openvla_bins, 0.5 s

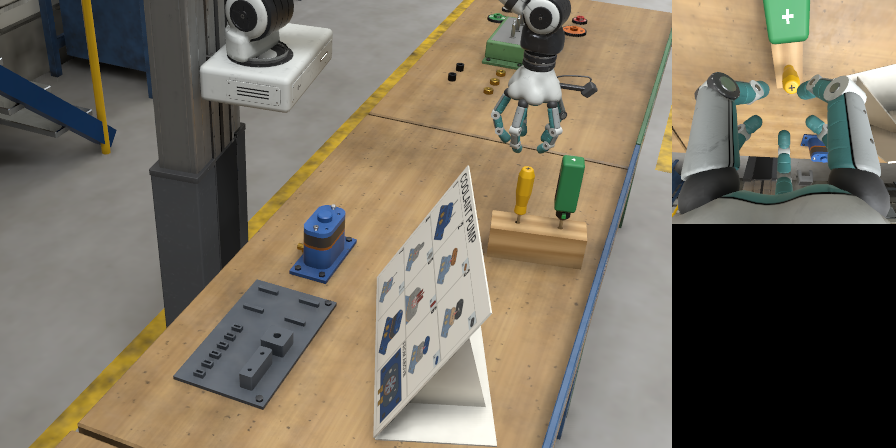R 369 -165 1676, -3 84 54, -95 15 -29, 62, tips 0 -41 146, 36 -12 146, 22 31 146, -22 31 146, -36 -12 146. Base. Camera 1020, 3 -84 -55

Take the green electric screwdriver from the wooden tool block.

169 137 111 128 188 166 104 128 127 129 133 126 129 131 133 129 125 132 129 123 126 129 128 128 128
